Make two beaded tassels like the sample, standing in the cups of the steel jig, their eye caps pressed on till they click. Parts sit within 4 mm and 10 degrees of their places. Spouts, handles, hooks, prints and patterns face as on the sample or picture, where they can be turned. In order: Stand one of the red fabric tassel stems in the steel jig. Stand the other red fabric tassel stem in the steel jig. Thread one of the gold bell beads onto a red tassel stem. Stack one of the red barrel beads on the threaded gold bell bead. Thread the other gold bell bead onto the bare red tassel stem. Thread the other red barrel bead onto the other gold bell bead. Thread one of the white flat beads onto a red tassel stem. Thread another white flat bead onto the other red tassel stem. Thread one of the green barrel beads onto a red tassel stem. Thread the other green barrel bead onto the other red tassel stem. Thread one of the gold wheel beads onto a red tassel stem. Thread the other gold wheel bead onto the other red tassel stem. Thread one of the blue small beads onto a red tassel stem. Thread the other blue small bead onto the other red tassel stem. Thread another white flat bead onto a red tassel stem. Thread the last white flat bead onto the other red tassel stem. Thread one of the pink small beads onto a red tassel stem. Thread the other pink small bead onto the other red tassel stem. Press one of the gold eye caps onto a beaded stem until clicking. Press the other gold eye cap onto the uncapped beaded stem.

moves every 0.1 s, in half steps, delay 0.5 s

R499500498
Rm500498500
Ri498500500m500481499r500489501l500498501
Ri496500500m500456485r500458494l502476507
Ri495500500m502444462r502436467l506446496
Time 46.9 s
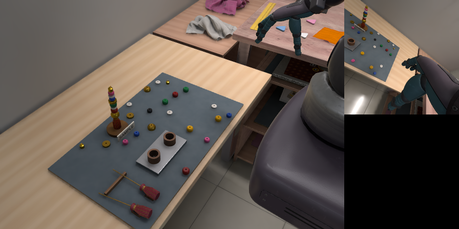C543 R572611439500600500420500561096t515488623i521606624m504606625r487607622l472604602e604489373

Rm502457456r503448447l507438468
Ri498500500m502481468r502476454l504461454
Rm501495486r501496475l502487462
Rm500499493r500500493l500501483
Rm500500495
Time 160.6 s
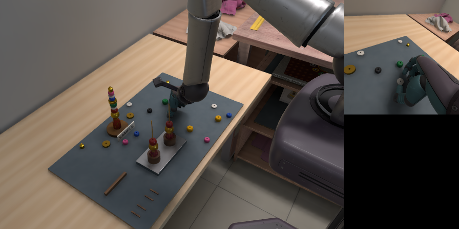C543 R494682447467594502506500600018t517524607i517569608m506544574r490540566l479539559e518547411

R503502500t500502500i501495500r501500500
Rt500502500i501495500
Rt500499499i500499499
Rt500502498i500498498m500500498r500500499l500501499
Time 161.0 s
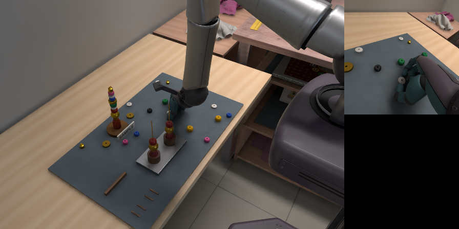C543 R494686447467594502506500600011t518528607i518565608m506544575r490540566l479539559e518551412

Rt500505497i500496497m500500497r500500497l501500497
R502492499m500500497
R503476497t500505498i501494498m500500497r500500497l501501497
R508450488t500502499i501495498m500500497r500500497l501500497
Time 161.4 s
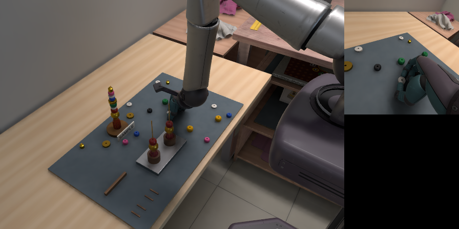C543 R494686448467594502506500600007t518530607i519560608m506544575r490540566l479539559e518551412

R515422474t500501499i501496498m500500497
R522402458m500500497r499500497l500500498
R528392444m500500497r499501498
R532392430l499501500
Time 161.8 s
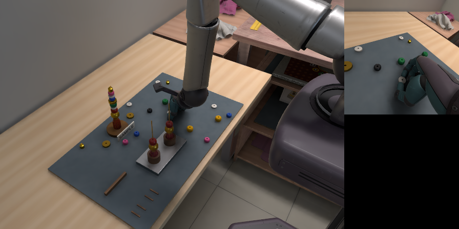C543 R494686447467594502506500600007t518531606i518561608m506544572r491540563l479539557e518550412

R530394421t500502499i501495498l500501499
R526396414t500503499m500501498r500501499
R519398409t500504498i501494497r500501498l500501498
R510404407i501493497m500501498r500501498
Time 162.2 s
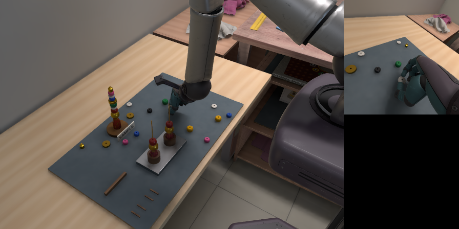C543 R496673443467594502506500600007t518531606i518561608m506544568r490540560l479539554e521536407

R496410406t500505497m500500498r500501498
R488430415m500500498r500501498l500501499
R482454433
R486478456
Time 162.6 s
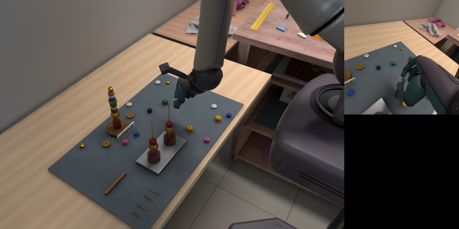C543 R501656430466594502506500600007t518531607i519561608m506544566r490541559l478540553e526519395

R490492477t500503498i501494497
Rt499501499i500496498m500500501r500500501
Rm500500502r500500502l501499502
Rm500499503
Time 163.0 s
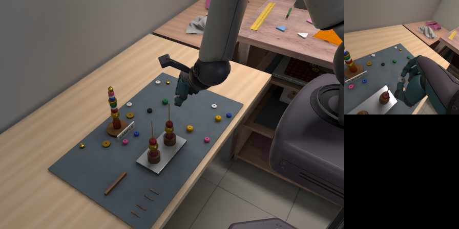C543 R500643417466594502506500600007t518531607i518561608m506545563r490542557l478541552e531508383

Rr500499502l501499502
hold
R494500500
R484500500
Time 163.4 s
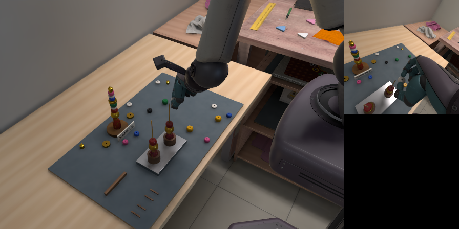C543 R498640411467594502506500600007t518531607i518561608m506545563r490543557l478542551e532506378

R482502500
R483502502
R490506501
R496508501
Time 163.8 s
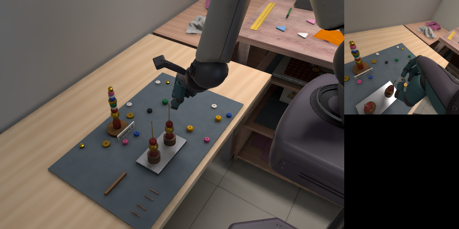C543 R498640411467594502506500600007t518531607i518561608m506544566r490542559l479541553e532506378

R500510500
R503514500
R503528500
R503544500
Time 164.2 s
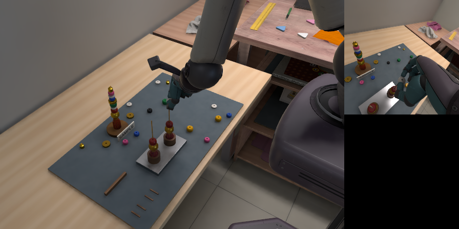C543 R495641411467594502506500600007t518531607i518561608m506544566r490542559l479541553e531507377

R503556500
R503562500
R504562499
R504558499
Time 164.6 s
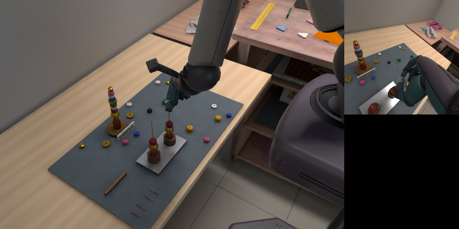C543 R494643411467594502506500600007t518531607i518561608m506544566r490542559l479541553e528509378

R503546500
R503534500t500501499i501497498m500500501
R503522500i500499500
Rt500499500i500501500m500500499
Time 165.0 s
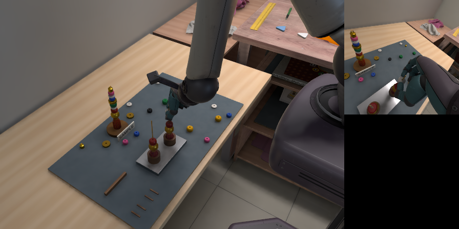C543 R494653411467594502506500600007t518531607i518561608m506544566r490542559l479541553e520518382

Rt500496501i500503500m500500499
Rt499494501i499505499
Rt499494500i499508500m500500504r500500502l500499502
Rt499497499i499505500m500500506r500500503l500499504
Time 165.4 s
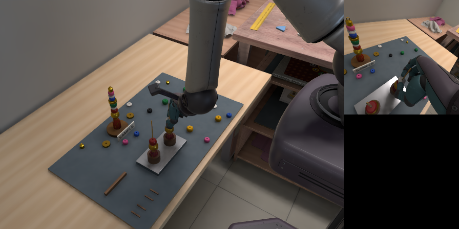C543 R495660411467594502506500600007t518531607i518561608m506544566r490542559l479541553e516525384

Rt500499499m500500506r500500504
Rm500500505l500499504
R510496502500498500500r500500502
R522492504500494500500r500500502
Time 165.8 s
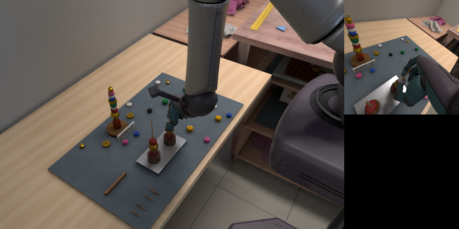C543 R494661411467594502506500600013t517526607i517565608m506544566r490541559l479541553e516526384

R533484517500486500500m500500501
R537480534498476501500r500499501l501500501
R526482557498470501500r500499501
R502488582498466501500
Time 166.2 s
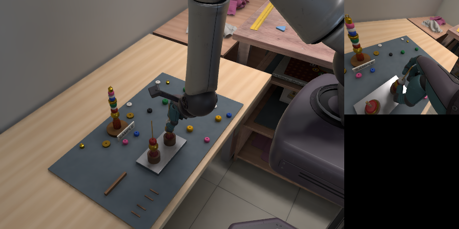C543 R495661411467594502506500600017t517524606i517569608m506544573r490541563l478539558e516525385

R474498599500466500500
R447508607500466500500r500500501
R430518605500468500500
R417524600501472502500
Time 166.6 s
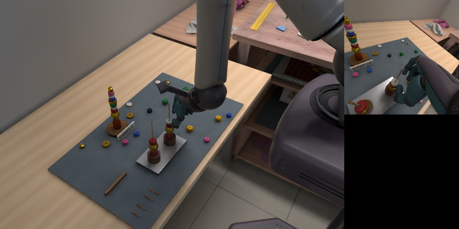C543 R499658415467594498495501600017t517524606i517569608m506543574r490541565l479539560e520523391

R411530593501474502500
R404536585501474502500
R401542578500474500500
R398550572500474500500
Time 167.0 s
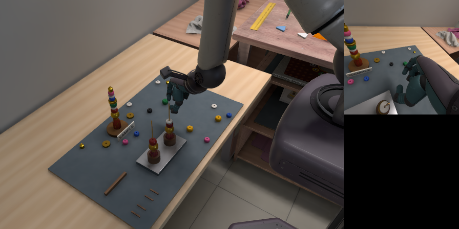C543 R492659432468594491476501597017t517524606i517569608m506543574r490540566l479539560e526524403

R402556566501474502500
R406566557501472502500
R424566544501472502500
R451558529501476502500
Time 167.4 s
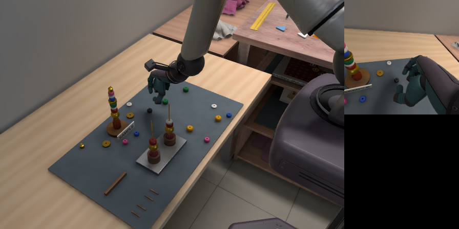C543 R478664445469594487463501593017t517524606i517569608m506543574r490540566l479539560e527531411

R475540514501484502500
hold
hold
hold
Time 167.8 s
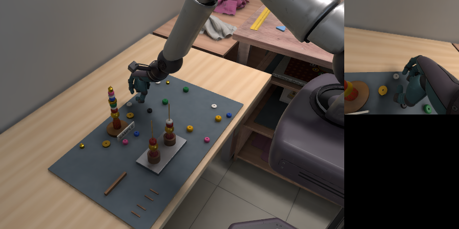C543 R461676456472594482447501585017t517524606i517569608m506543574r490540566l479539560e528550423

hold
R500510503
R498522504i500499500
R500528503t500503499i500497498m500500499r500500499l500500499
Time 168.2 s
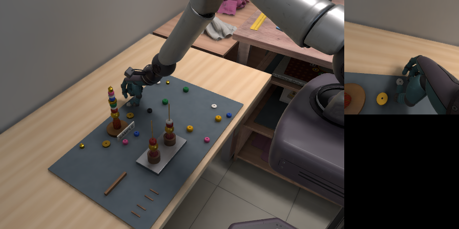C543 R457681458473594480441500581017t517524606i517569608m506543574r490540566l479539560e530557427

R500526500t501505500i501495500m499500500r499500500l500501500
R500518500i501495500m500500501r499500500l500501500
Ri500496501m500500501r500500501l500500501
R502506499t500502500i500495500l500499500
Rt500502500i501495500
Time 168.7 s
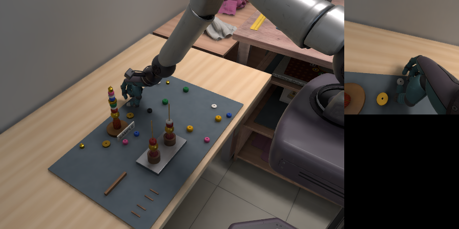C543 R457683458473594480441500581017t517524606i517569608m506543574r490540566l479539560e530560428

Rt500502500i501495500
Rt500499499i500499499r500500499
Rt500502499i500497498m500500498r500500498l500501498
Rt500505498i500495497m500500497r500500497l501500497
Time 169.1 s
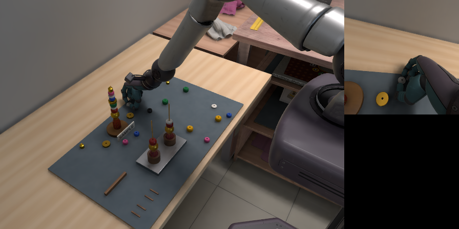C543 R457686458473594480441500581009t518529606i518563608m506543575r490540566l479539560e530563428

R503490497500502500500t500506498i501495497m500500497r500500497l501501497
R505474493500508500500t500506497i501493497m500500497r500500497l501501497
R511448480498516501500t500505498i501494498m500500497r500500497
R523422459500524500500t500503499i501496499m500500497r500500497l500500498
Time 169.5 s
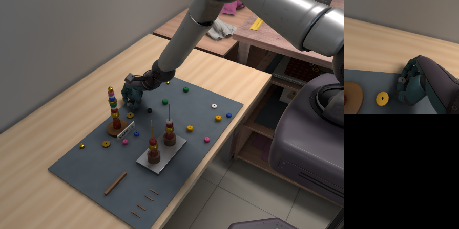C543 R457686458473594480441500581008t518529606i518561608m506543575r490540566l478539560e530563428

R536404437500530500500t500502499m500500497r500500497l500500498
R546396421500530500500t500502498m500500497r500501498
R552398410500530500500t500503498i500495498l500501499
R557402403500528500500m500501498r500501498l500501499
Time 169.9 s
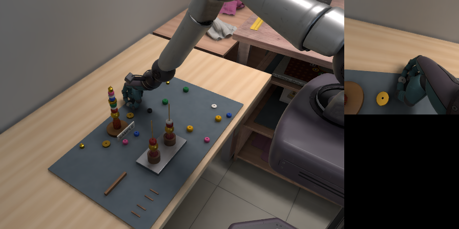C543 R457684458473594481443500582006t518531607i518561608m506543571r490540562l479540556e528558426

R557408398500526500500t500504498i501494497m500501498l500501498e483396364
R559412394500526500500t500505497i501493496m500501498r500501498e492406359
R558416389499526498500m500501498e502414356
R558420387499526498500t500506497r499501498l500501499
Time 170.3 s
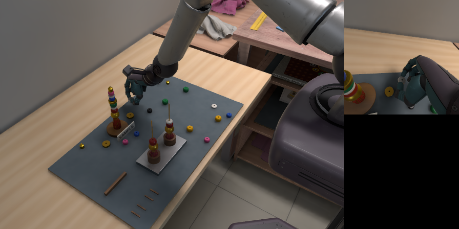C543 R462669448469594485456500590006t518531607i518561609m506544567r490541559l479540554e521538409

R558426384499526498500m500500498
R559434378500526500500m500500499r499501499
R554446376500528500500
R549462379500532500500
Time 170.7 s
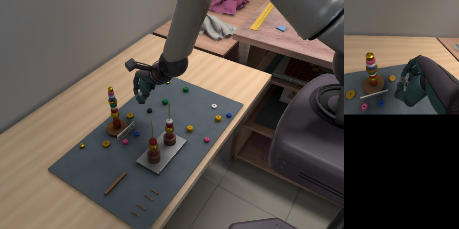C543 R471654431467594490471500596007t518531607i518561608m506545565r490542557l478541552e519522387

R541478391500532500500
R527498416499528498500
R517510443499522498500
R509512471t500505497i501494497
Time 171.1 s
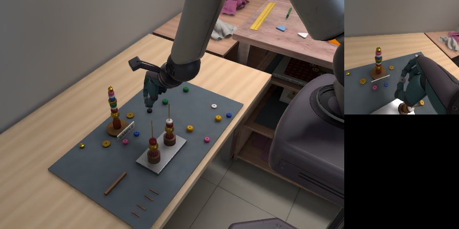C543 R479644415466594494483500599007t518531607i518561608m506545563r490542556l478542551e522513369

Rt500503498i501496498
Rt500502498m500500502r500500501l501499501
Rm500499503r500499502l501499502
hold
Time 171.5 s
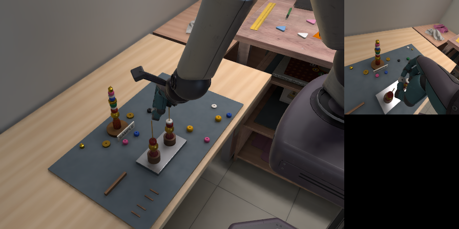C543 R486639396466594501502500600007t518531607i518561608m506545563r489543556l478542551e528510342

Rm500499502r500499502
R496498501
R487498500
R482500500
